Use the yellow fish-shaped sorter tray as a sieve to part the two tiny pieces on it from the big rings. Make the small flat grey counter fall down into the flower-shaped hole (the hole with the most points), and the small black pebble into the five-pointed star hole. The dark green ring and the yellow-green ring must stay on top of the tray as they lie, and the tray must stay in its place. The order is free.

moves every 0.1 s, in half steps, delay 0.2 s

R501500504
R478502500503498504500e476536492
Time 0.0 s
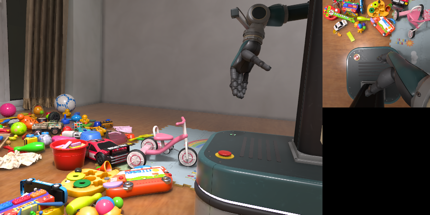C509 R568511445519566428445568548096t515488623i521606624m504606625r487607622l472604602e655445464

R461498518510498510500e471548530
R443494535515496515500e460562558
R423494545520494521500e441578544
R407494548522494522500e426588516
R399494545522494522500
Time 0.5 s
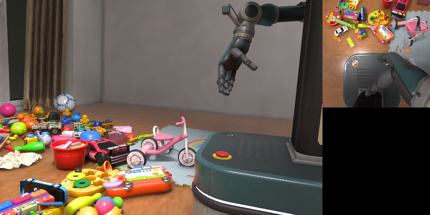C509 R556510449516573433438560551096t515488623i521606624m504606625r487607622l472604602e650449471

R394494544522494522500
R394494542522492522500
R394494542523492524500
R392494543523494524500
R392496543523494524500
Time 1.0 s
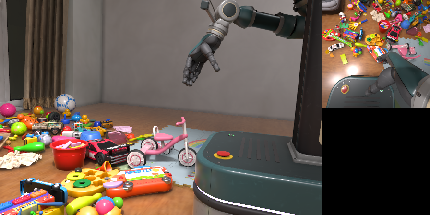C509 R530508461504587450425536556096t515488623i521606624m504606625r487607622l472604602e634467477

R392496543522492522500
R392496543522492522500
R392496543523494524500
R396496542523494524500e405526514
R396494542523494524500
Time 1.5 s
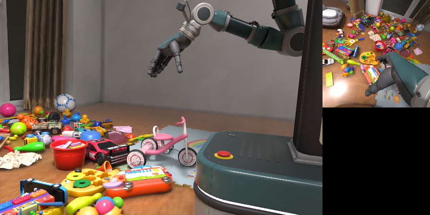C509 R501507472489594468417509556096t515488623i521606624m504606625r487607622l472604602e613479482

R396494544523492524500
R396496542523492524500
R398496543522494522500e409504523
R401496545522494522500e411500525
R403496545522494522500e414494528
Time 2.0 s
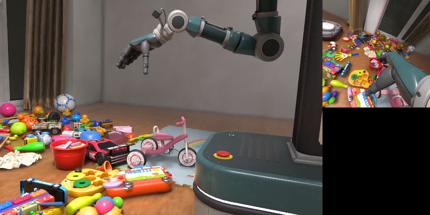C509 R472505483471595486415481549096t515488623i521606624m504606625r487607622l472604602e593483488

R404498540521494523500e416494518
R420496537518496521500e426494508
R441498531513496516500e440496495
R467500518508498511500e457498490
R487502508e471500487
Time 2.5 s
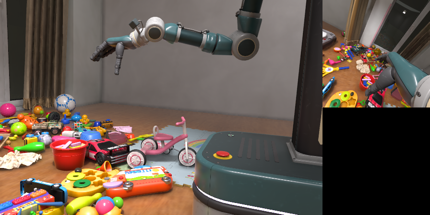C509 R448504493455589501418458539096t515488623i521606624m504606625r487607622l472604602e575481496

hold
R502502502500500500500
hold
Re479494508
R500502500e474484537
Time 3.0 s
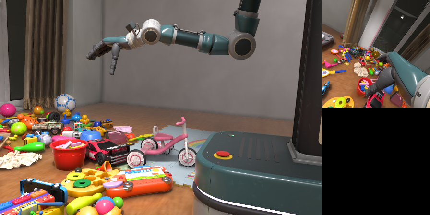C509 R445504495452588503419454537096t515488623i521606624m504606625r487607622l472604602e572481496

R500502500e469474561
R500502500e464468568
R502502500e462462566
R502502500e456458561
Re454454557
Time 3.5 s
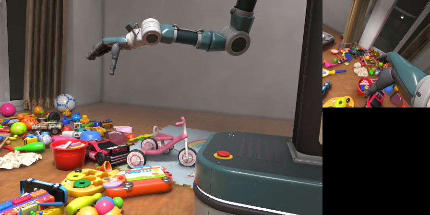C509 R444504495452588503419454537096t515488623i521606624m504606625r487607622l472604602e570476509

Re449452552
Re448450546
R502502500e444450539
Re441448533
Re440446529
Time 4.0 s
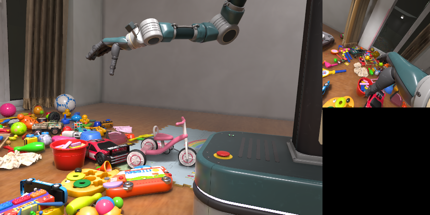C509 R444504495452587503419454537096t515488623i521606624m504606625r487607622l472604602e563464526

Re439446524
R502502500e438446518
Re435444512
R504502501e436444508
R504502501500500498500e436444504
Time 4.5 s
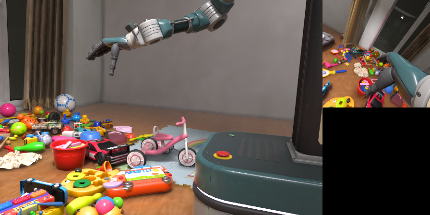C509 R444504495451587503419454537096t515488623i521606624m504606625r487607622l472604602e553449536

Re432444496
R502502500e431442491
Re432442486
Re446462484
R502504502
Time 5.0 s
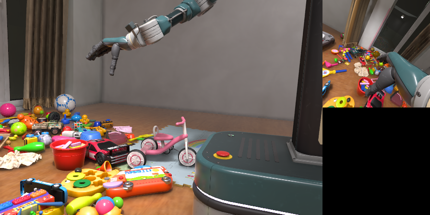C509 R444504495452587503419454537096t515488623i521606624m504606625r487607622l472604602e542434539

hold
hold
R500500500
R500502500
R502506500
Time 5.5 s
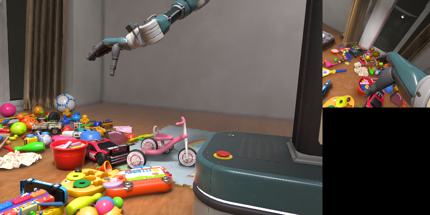C509 R445504495452588503419454537096t515488623i521606624m504606625r487607622l472604602e538429539

R502514500e479514484
R502522502e479522484
R502532502e479532486
R502538502e481540485
R502546502e481548483
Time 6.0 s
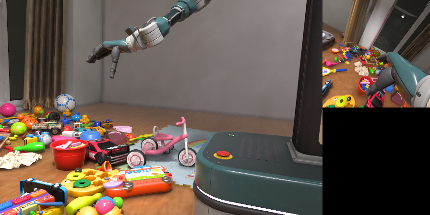C509 R445507495452588503419454537096t515488623i521606624m504606625r487607622l472604602e537431539

R500552502e480552481
R502554500e480554481
R502548500e481550485
R502546500e483548487
R502546502e483548487
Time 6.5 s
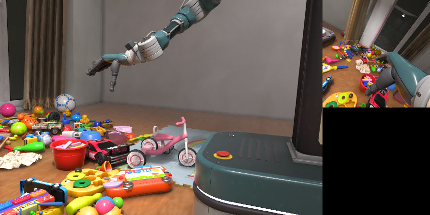C509 R444519495452588503419454537096t515488623i521606624m504606625r487607622l472604602e537442538

R502546502e483548487
R502546502e483548487
R502546500e483548487
R502544500e483548487
R500546500e483548487
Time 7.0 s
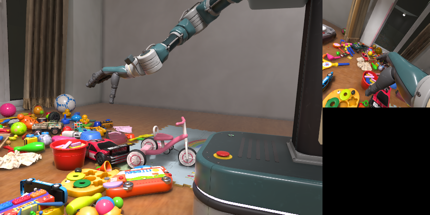C509 R444531495452588503419454537096t515488623i521606624m504606625r487607622l472604602e537454538

R503544504e486546488
R503544504e486544488
R502542502e486544488
R500542500e484544489
R502546500e486548488
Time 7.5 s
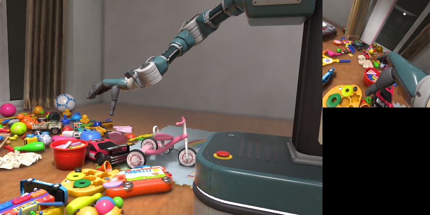C509 R445542495452588503419454537096t515488623i521606624m504606625r487607622l472604602e537465538

R502548500e486548488
R502548500e486548488
R500546502e486546488
R500542500e486544488
R500544500e486544488
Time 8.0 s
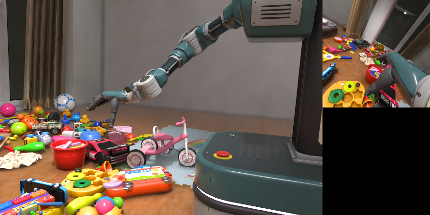C509 R445553495452588503419454537096t515488623i521606624m504606625r487607622l472604602e536476538

R500544500e486546488
R500544500e488546490
R502542500e488544490
R502542500e488542492
R502544502e488544492
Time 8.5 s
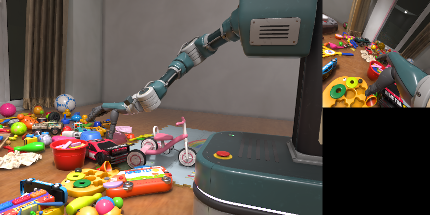C509 R444564495452588503419454537096t515488623i521606624m504606625r487607622l472604602e536487538

R500548502e488548490
R500546500e488546492
R500542500e488544492
R502536500e489540494
R502532502e491536496
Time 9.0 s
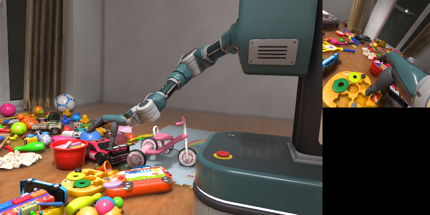C509 R444575495452588503419454537096t515488623i521606624m504606625r487607622l472604602e536499538

R502524500e491526494
R500514500e490516492
Re488506492
hold
hold
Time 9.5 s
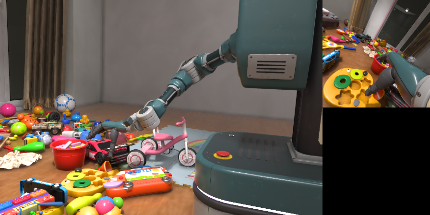C509 R444581495452588503419454537096t515488623i521606624m504606625r487607622l472604602e536506538

R500502502
hold
R498510502498498500500
R493532503496494499500
R487556505493490497500
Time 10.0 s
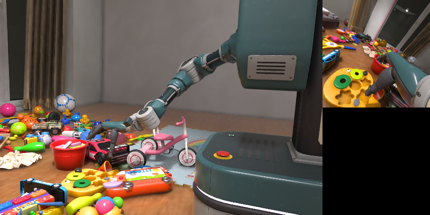C509 R444581495452588503419454537096t515488623i521606624m504606625r487607622l472604602e536506538

R485574505491486498500e487532474
R485576507489486498500e489534472
R491564506492490500500e489532474
R496544503496494499500
R500522500
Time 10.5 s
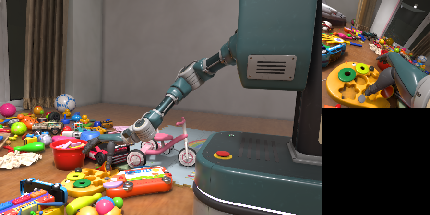C509 R441596496454589492414459531096t515488623i521606624m504606625r487607622l472604602e536512535

hold
hold
hold
hold
R500502502
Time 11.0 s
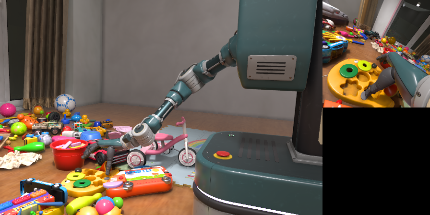C509 R441600496455589490414460530096t515488623i521606624m504606625r487607622l472604602e535515533

hold
hold
hold
hold
R500506500
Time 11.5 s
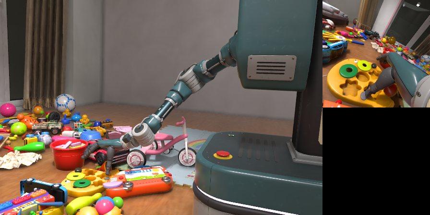C509 R441600496455589490414460530096t515488623i521606624m504606625r487607622l472604602e535515533

R500510500
R500510500
R500510502
R502510500
R502512500
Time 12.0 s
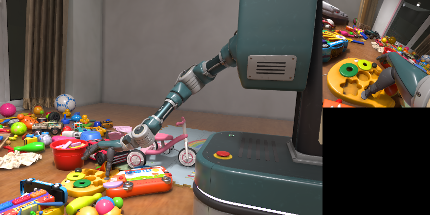C509 R441602496455589490414459530096t515488623i521606624m504606625r487607622l472604602e535516532

R500510500
R500500500
hold
hold
R500502502
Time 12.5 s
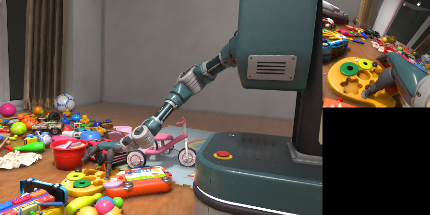C509 R441603496455589490414460530096t515488623i521606624m504606625r487607622l472604602e535517532

hold
hold
hold
R502504500
hold
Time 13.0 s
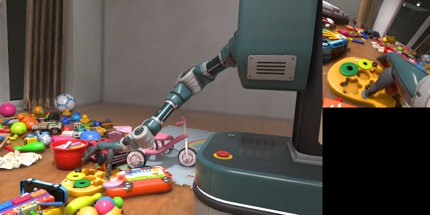C509 R441603496455589490414460530096t515488623i521606624m504606625r487607622l472604602e535517532

hold
R500504498
R499504494
R497504486
R494504481
